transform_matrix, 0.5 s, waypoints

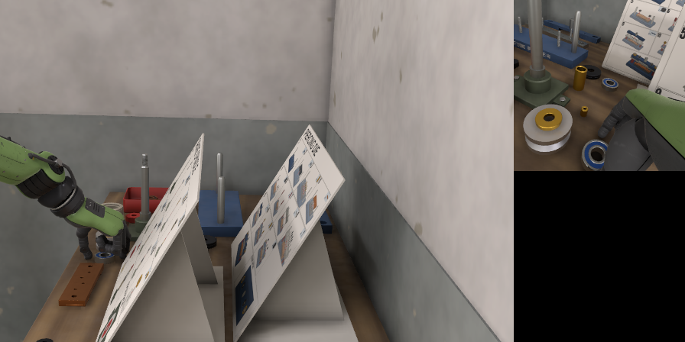R 326 -418 15, 25 22 -94, 67 -74 0, 33, tips 15 14 125, 15 80 126, 6 44 74, -10 40 66. Base. Camera -558 -1368 518, 80 54 -25, 57 -82 3
matrix: 0.698 0.672 0.246 0.326 0.636 -0.740 0.220 -0.418 0.330 0.003 -0.944 0.015; gripper: 0.033; thumb: 0.015 0.014 0.125; index: 0.015 0.080 0.126; middle: 0.006 0.044 0.074; ring: -0.010 0.040 0.066
base: 0.000 0.000 0.000

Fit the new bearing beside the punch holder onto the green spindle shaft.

matrix: 0.699 0.669 0.252 0.325 0.629 -0.743 0.229 -0.419 0.340 -0.001 -0.940 0.015; gripper: 0.015; thumb: 0.015 0.026 0.125; index: 0.015 0.067 0.126; middle: 0.006 0.044 0.073
